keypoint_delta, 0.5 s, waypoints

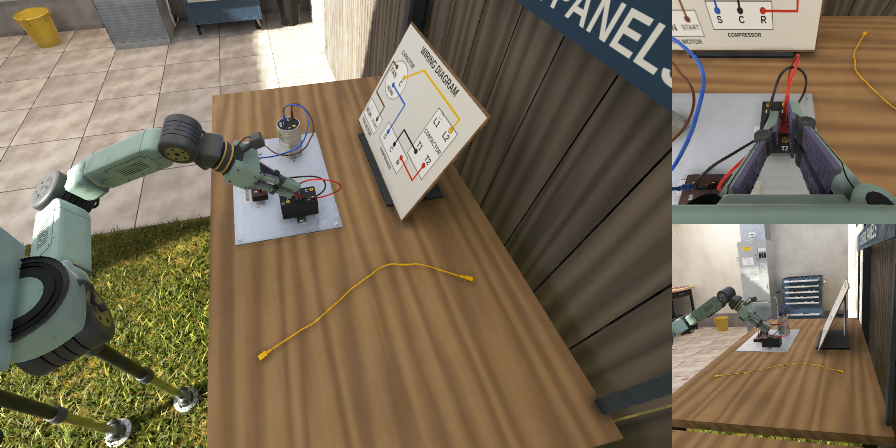R -112 568 559, 73 66 16, 21 0 -98, 10. Base. Camera 1522, 0 79 62, 100 1 0

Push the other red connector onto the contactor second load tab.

R495512498502500492498500510 B500500500
